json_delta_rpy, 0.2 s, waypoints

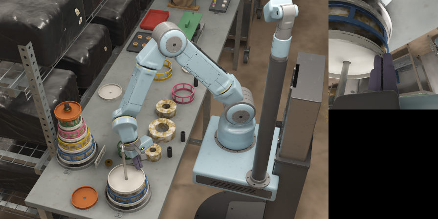R 369 285 103, -26 16 -95, -50 -87 -1, 1. Base. Camera -85 1289 1382, 24 -70 -68, -95 -30 -3

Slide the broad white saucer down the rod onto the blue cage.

{"arm": {"position": {"x": 0.0, "y": 0.0, "z": -5.0}, "rotation": {"roll": -0.1, "pitch": 0.0, "yaw": 0.1}, "grip": 0.00}}
